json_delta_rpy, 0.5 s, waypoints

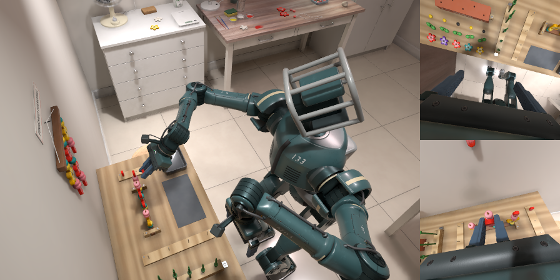R 602 -178 258, 70 -1 -71, -2 -100 -1, 19. L 416 207 369, 0 0 -100, 0 -100 0, 110. Base. Camera 633 484 1165, -27 -59 -76, -91 40 0

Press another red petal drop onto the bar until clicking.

{"right": {"position": {"x": 8.0, "y": 6.3, "z": 6.5}, "rotation": {"roll": 0.1, "pitch": -0.1, "yaw": 0.1}, "grip": 0.00}, "left": {"position": {"x": 0.3, "y": -0.5, "z": -0.1}}, "base": {"forward": -0.2, "left": 0.1, "turn_left": 0.0}}
